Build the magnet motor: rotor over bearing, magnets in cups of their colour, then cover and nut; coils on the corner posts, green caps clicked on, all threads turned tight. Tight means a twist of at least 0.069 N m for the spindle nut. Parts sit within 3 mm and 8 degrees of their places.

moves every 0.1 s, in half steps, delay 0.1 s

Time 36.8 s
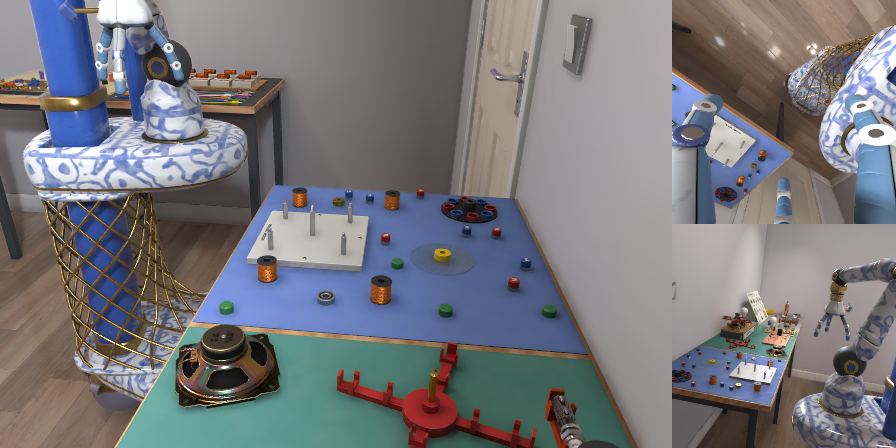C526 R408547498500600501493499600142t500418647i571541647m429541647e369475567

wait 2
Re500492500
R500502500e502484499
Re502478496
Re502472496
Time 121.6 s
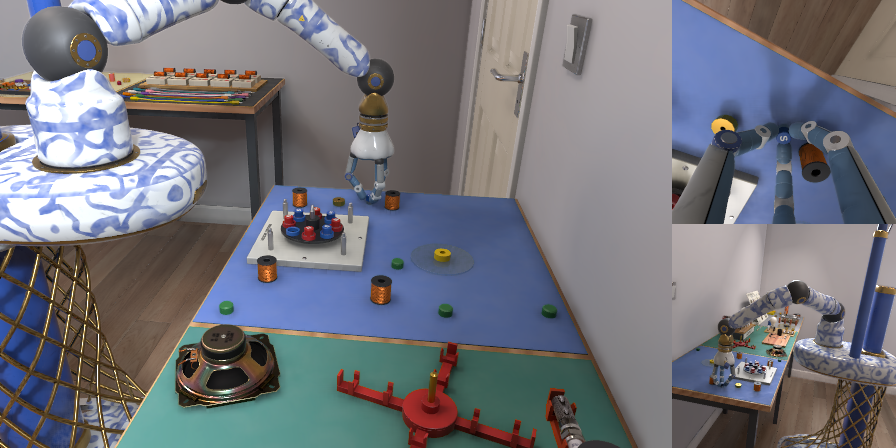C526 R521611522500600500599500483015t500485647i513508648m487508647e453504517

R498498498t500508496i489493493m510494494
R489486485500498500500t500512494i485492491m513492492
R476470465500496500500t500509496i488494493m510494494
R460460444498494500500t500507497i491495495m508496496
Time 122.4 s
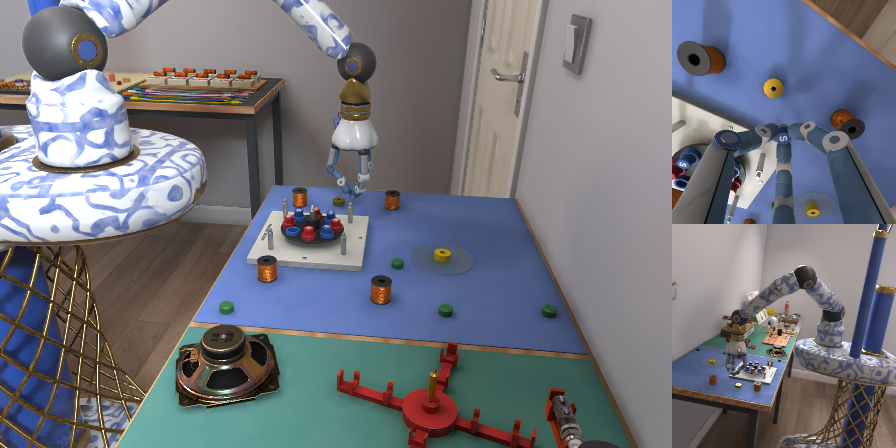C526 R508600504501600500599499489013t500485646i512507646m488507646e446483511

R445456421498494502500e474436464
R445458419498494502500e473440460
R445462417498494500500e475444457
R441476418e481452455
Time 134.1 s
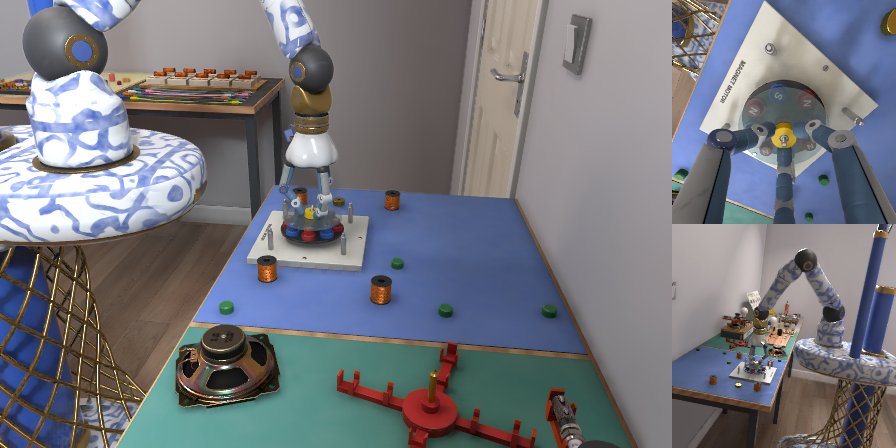C526 R491600476500600500600500501025t500480646i517511647m482511646e449472497

Rt500498500i501501500m499500500
Rt500498500i502501500m498501500
Rt500495500i504503500m496502500
Rt500494500i507503500m495503500
Rt500493500i507503500
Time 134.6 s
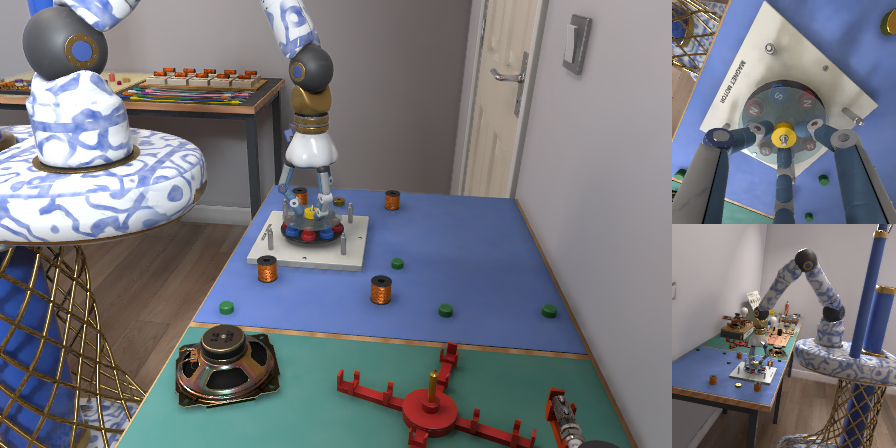C526 R491600476500600500600500501031t500476646i520512646m480512646e449472497

Rt500494500i506503500
Ri503501500
R503488510500490500500t500499500i500499500
R507474522500478500500t500503499i496497499m503498499
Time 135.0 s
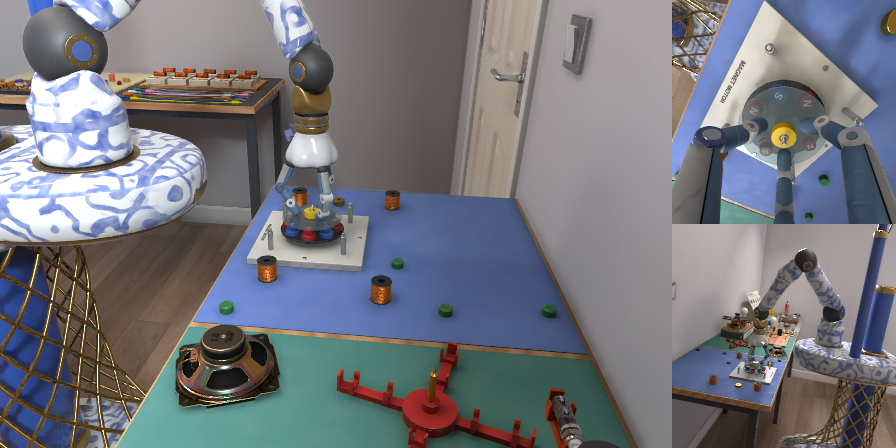C526 R491600476500600500600500502042t500470646i526515646m477514646e448472498

R515480547500472500500t500509498i489494497m510494497
R523496575500470500500t500500501i499500500m500500501
R526510589500470500500t500500501i499500500m500499500
R526518589502470500500i505503502m494503502e498532538
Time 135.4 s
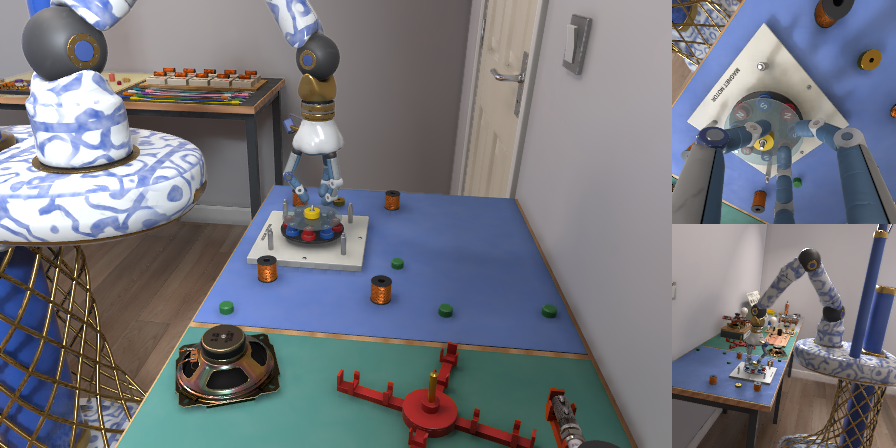C526 R495597488500600500597500523032t500474646i520511645m481511645e444473503

R525524587502470500500
R523526585502470500500
R523528579502470500500
R520528571502470500500
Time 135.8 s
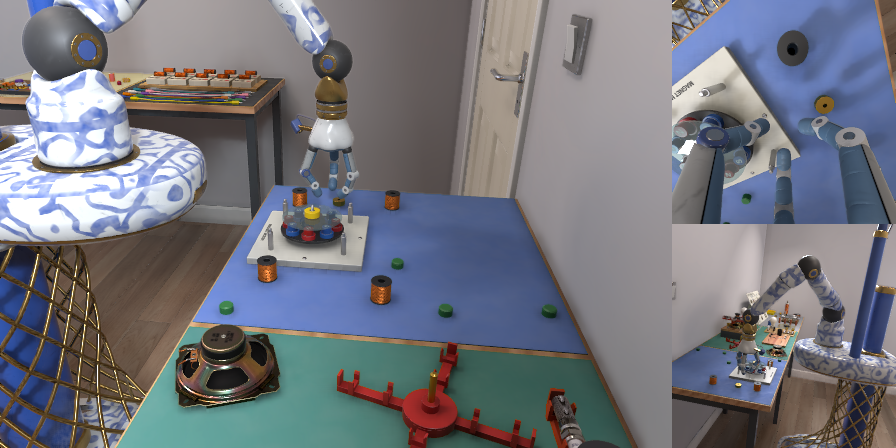C526 R500602507500600500589501545038t500473646i524514647m476513647e446482510

R515528553502470500500
R510526533502470498500
R505516516502482498500
R500504504500494500500
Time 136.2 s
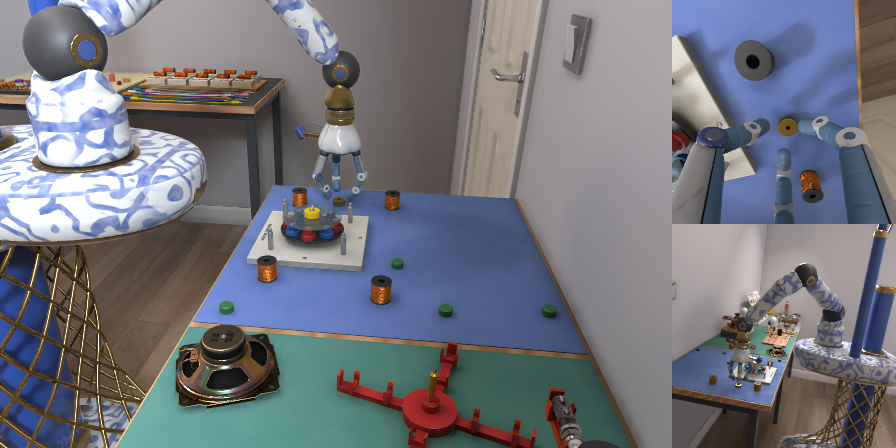C526 R503608518500600500577500564039t500473646i524514647m476513647e448488513

hold
hold
R502514500t500501500i498499500m502499500e502512506
R502526500t500504500i495497500m505498500e506520508
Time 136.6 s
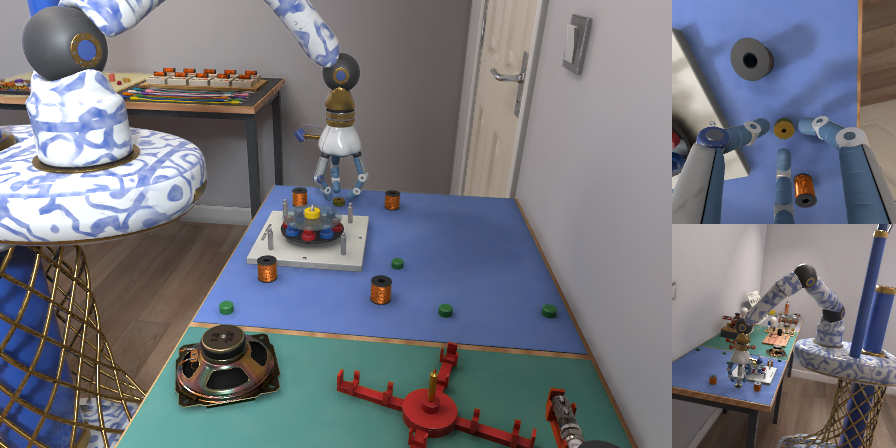C526 R503608518500600500576500565039t500473646i524514647m476513647e448489513

R500522500t500504500
R500510498t500504500i495497500m505497500
Rt500504500i495497500m505497500
Rt500504500i495497500
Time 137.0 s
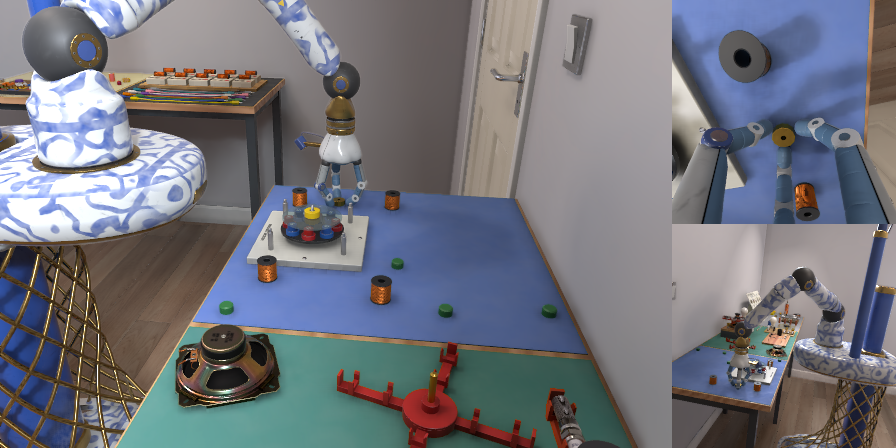C526 R504612518500600500576500565028t500477646i519511647m481511647e449491514

R500500500t500504500i495497500m505497500
Rt500501500i498499499m501499499
Rt500505498i492496496m507496496
R498498496500498500500t500510495i486492492m513492492
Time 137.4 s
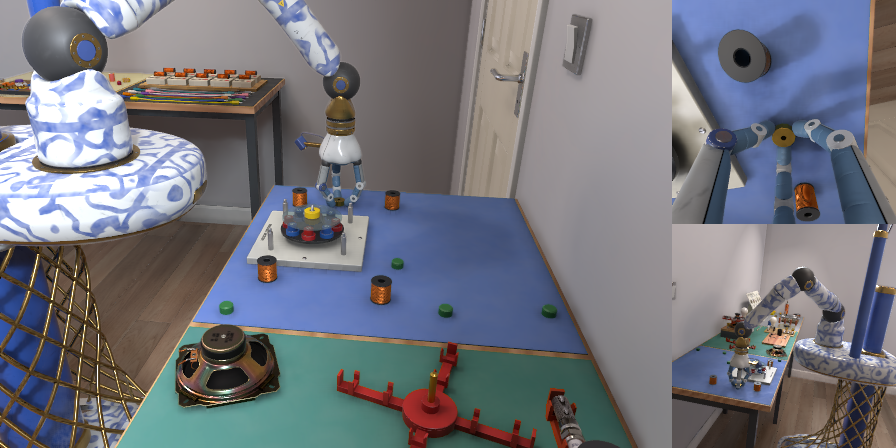C526 R504612518500600500576500565023t500479647i517510647m484509647e449491514

R495484484500486500500t500513494i483490490m517490491
R490468467500476500500t500508496i488493494m511494495
R485456445500472500500
R479452427500470500500t500509496i487493493m512493494
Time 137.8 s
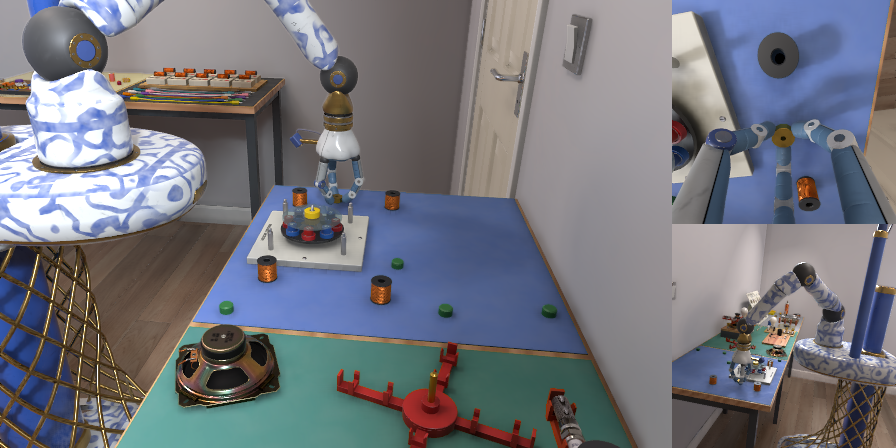C526 R501607511500600500566500576021t500480646i516509646m484509646e449483508

R477450421500468500500t500511495i486492492m514492492e493438448
R477450419500470500500t500512494i484491491m516491491e489442449
R477452417498470502500e487446445
R475454417498470502500t500512495m516492492e486452443
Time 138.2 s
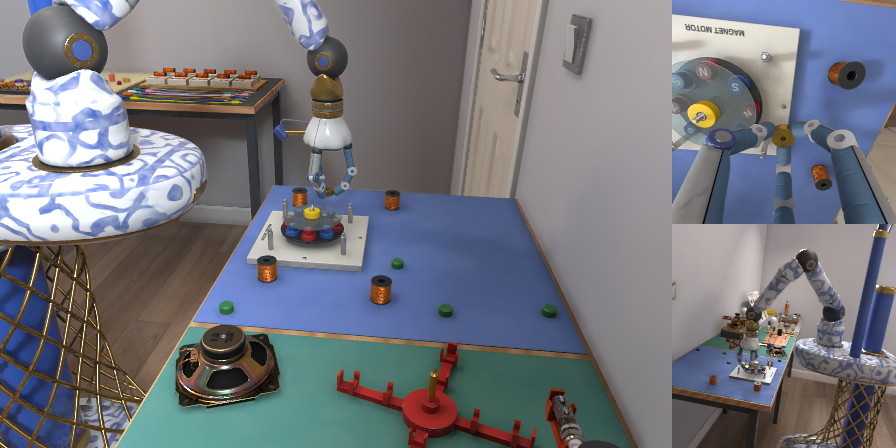C526 R496596493500600500546499589021t500481646i515509646m485509646e447470496

R477462421498470500500e487458445
R479474427498470500500e493468450
R485492447498470502500e504484464
R492508466500472502500e513498477
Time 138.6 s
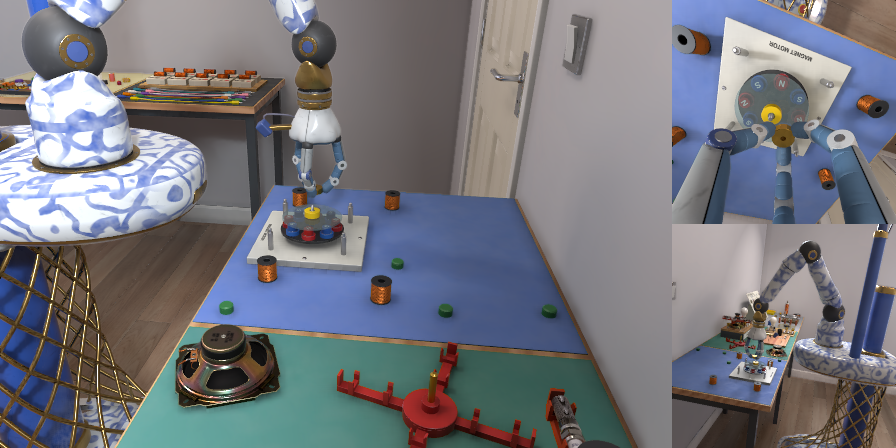C526 R492591478501600500524500597021t500481646i516509646m485509646e445462484

R495510484500484502500e509502489
Rt500510496i487492493m513493493
R500500500498500500500t500508497i489493495m511494495
hold
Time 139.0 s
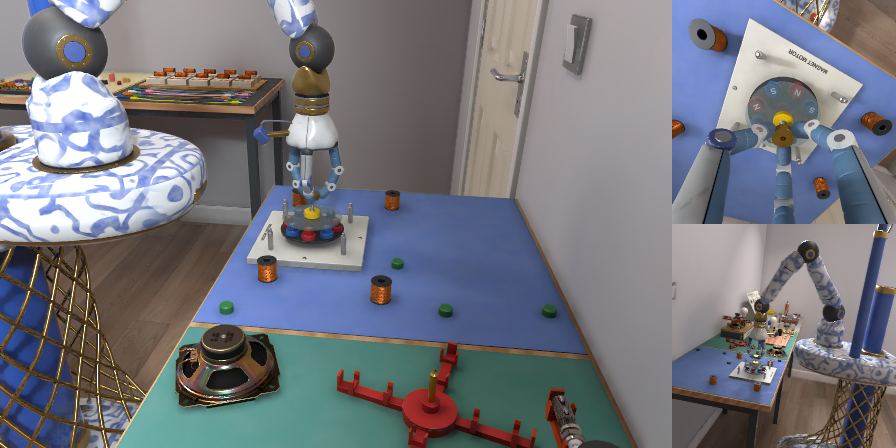C526 R491592475500600500517500599021t500480646i516509646m485509646e447463483

Ri489494495
hold
R500504500
R502508500
R502510500
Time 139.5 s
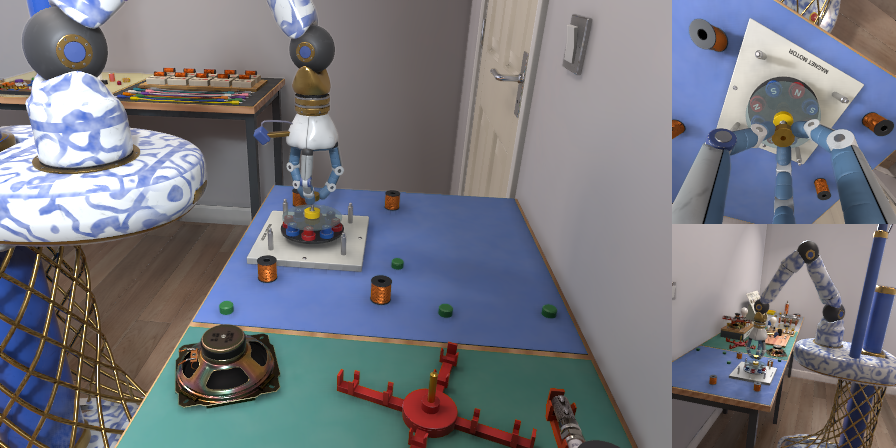C526 R491593475500600500517500599021t500480646i516509647m485509646e448463483

R500510500
R500512500
R500512498
R500510500
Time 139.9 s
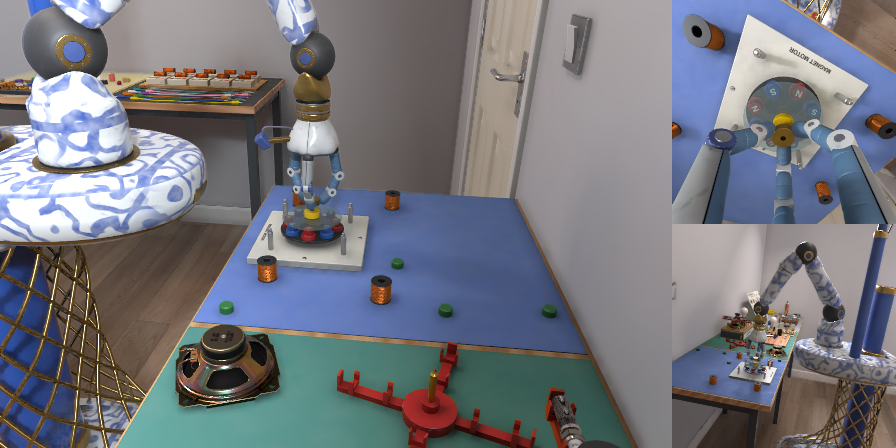C526 R491595475500600500517500599021t500480646i516509647m485509646e450465483

R500508500
R500498500t500510495i487493493m511494494
Rt500511495i486492492m512493493
hold
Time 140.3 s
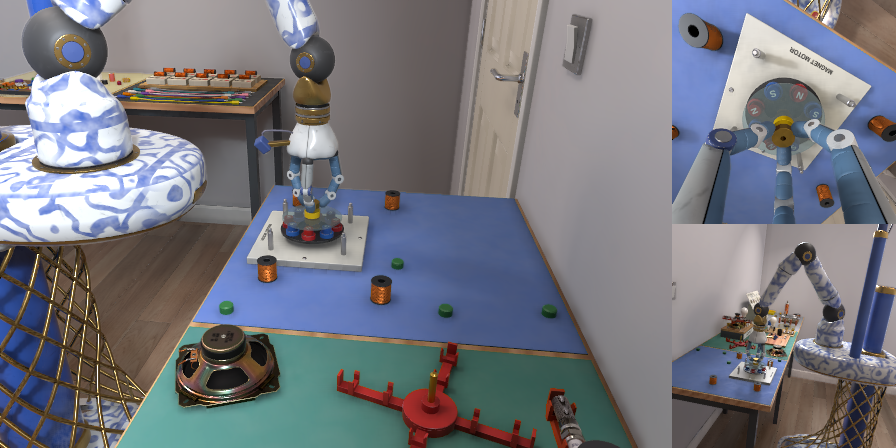C526 R491596475500600500517500599021t500480646i516509647m485509646e450465483

Ri486493493
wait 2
R500500500500508500500t500509496i488493494m511494495
R500500500500544500500t500510495m512494494
R502500500500580498500i487493493m512493494
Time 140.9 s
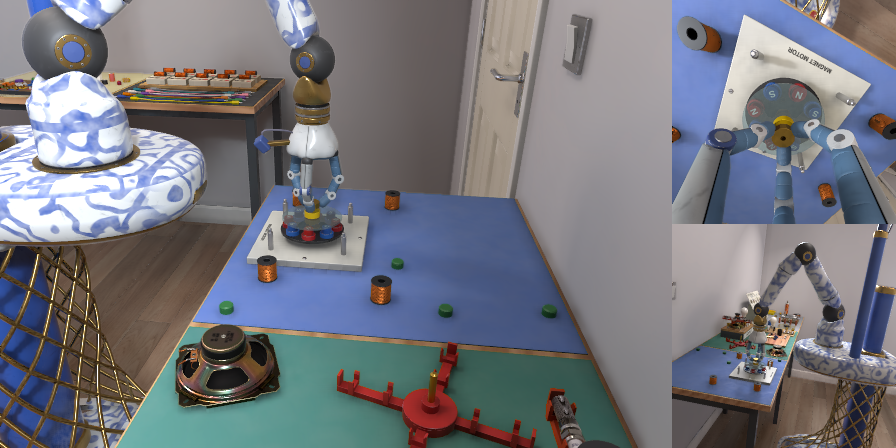C526 R491596475500600500531500595021t500480646i516508646m485509646e449465484

R500500500500598498500t500511495i486493493m513493493
R500500500500600500500t500513494i484492491m514491492
R500500498500600500500t500514494i482491491m516491491
R500498500500602498500t500515493i482490490m517490490
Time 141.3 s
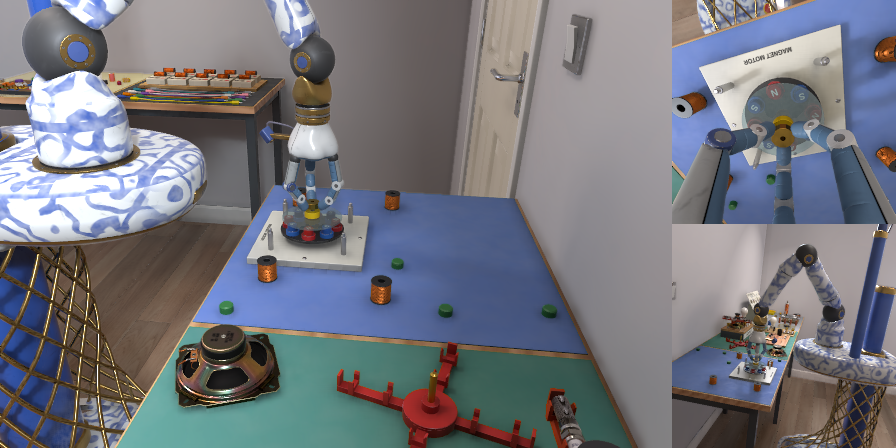C526 R491596475500600500588500547021t500480646i516508646m485508646e448467491

R500500500500602498500
R500500500500600500500
R500498500500600500500
R500498500500600498500
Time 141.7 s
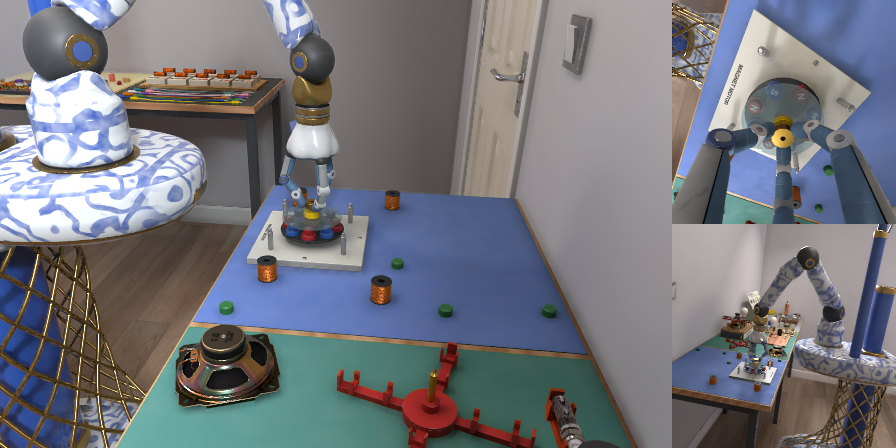C526 R491596475500600500596500471021t500480646i515508646m485508646e446471498

R500500500500600498500
R500500500500600500500
R500498500500600500500
R502498500500602498500
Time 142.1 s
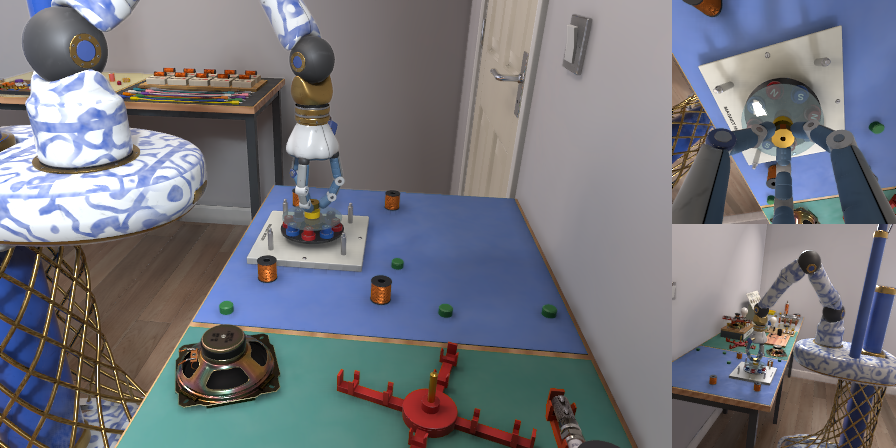C526 R491596475500600500549500413021t500481646i515509646m484508646e444474504

R502500500498602498500
R502500500500600498500
R502498500500600498500
R502498500500602500500
